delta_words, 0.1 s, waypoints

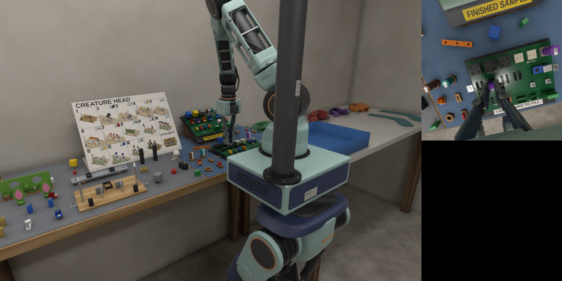R 72 381 1108, 0 100 0, 83 0 56, 14. Base. Camera 448, -1 33 94, 100 3 0

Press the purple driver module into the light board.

R down 6 away 2 tipaway 0 close 14 B500500500
